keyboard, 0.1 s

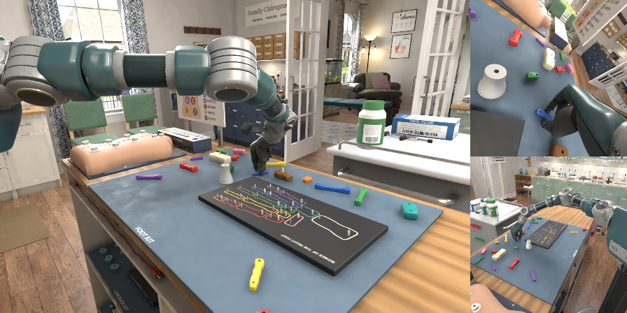R 69 338 907, 0 100 0, -40 0 92, 2, tips 15 34 124, 16 57 125, 6 44 69, -10 40 61, -21 40 55. Base. Camera 362, -1 30 95, 100 4 0

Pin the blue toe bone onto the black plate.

> r7 s1 e1 x2 little 0 0 -1
